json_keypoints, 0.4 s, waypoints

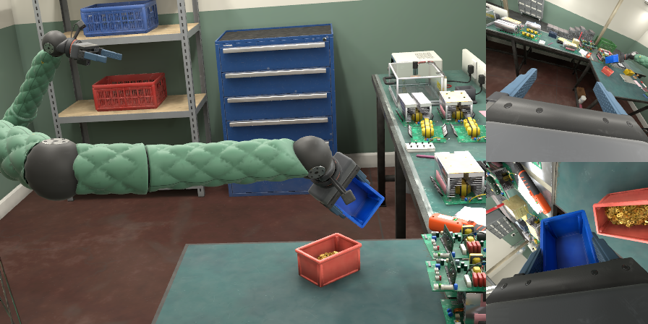R 705 -977 184, 72 13 -68, -69 18 -70, 81. L 684 80 417, 57 -78 -27, -79 -61 11, 110. Camera -327 -1942 761, 57 76 -32, 78 -62 -8
{"right": {"points": [618.8, -992.8, 265.6, 740.1, -986.6, 218.8, 669.9, -968.1, 148.5]}, "left": {"points": [615.7, 173.5, 448.7, 632.5, 40.3, 424.0, 734.8, 119.3, 409.8]}}

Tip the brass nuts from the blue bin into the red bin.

{"right": {"points": [652.1, -968.8, 275.1, 761.5, -989.3, 210.9, 691.0, -978.5, 153.1]}, "left": {"points": [615.5, 173.5, 448.7, 632.3, 40.3, 424.1, 734.6, 119.2, 409.9]}}
